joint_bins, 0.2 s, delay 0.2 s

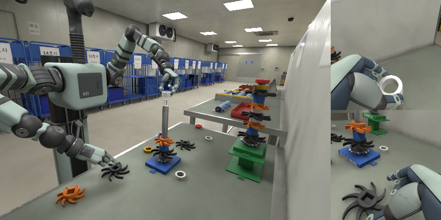R joints 126 67 15 126 -4 5 -47, 416 -189 74, -9 62 -78, 99 13 -1, 60, tips 13 -10 103, 12 88 104, 5 36 62, -9 34 56. L joints 152 3 14 98 -18 -11 28, 569 6 331, -4 -61 -79, -100 5 1, 22, tips 13 -16 104, 13 -64 105, 5 -37 53, -9 -36 47. Torso joints 682. Base. Camera 858 -573 437, -43 86 -27, 89 46 4

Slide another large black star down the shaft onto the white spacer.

107 115 138 122 115 135 130 154 128 135 129 128 122 129 128 128 128 128 128 128 126 127 128 129 128 132 127 21 128 128 128 128 128 128 128 128 128 128 128 128 128 128 128 128
